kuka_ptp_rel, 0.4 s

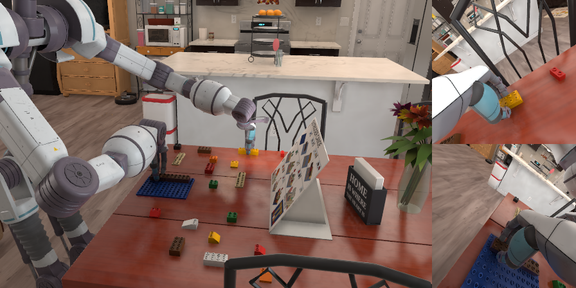R joints 57 16 -89 109 51 -56 -8, 332 246 807, 0 0 -100, -14 99 0, 25, tips 22 34 153, 34 80 154, 9 79 154. L joints 44 56 -46 79 29 -92 114, 628 631 799, 0 0 -100, 11 -99 0, 26, tips 21 -36 153, 34 -82 155, 9 -82 154. Torso joints 551. Base. Camera 905 -961 1452, -25 90 -36, 96 27 1

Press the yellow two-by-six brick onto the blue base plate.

R: PTP_REL {A1 0.08, A2 -0.02, A3 0.07, A4 0.10, A5 0.08, A6 -0.11, A7 0.06}
R: GRIP(27.2)
R: SET_thumb({thumb_x -3.9, thumb_y -36.5, thumb_z 12.9})
R: SET_index({index_x 2.5, index_y 18.7, index_z 5.8})
R: SET_middle({middle_x 1.3, middle_y 17.7, middle_z 6.8})
L: GRIP(10.9)
L: SET_thumb({thumb_x 0.0, thumb_y 2.3, thumb_z 1.0})
L: SET_index({index_x 0.1, index_y -0.9, index_z 0.0})
L: SET_middle({middle_x -0.4, middle_y -1.0, middle_z 1.0})
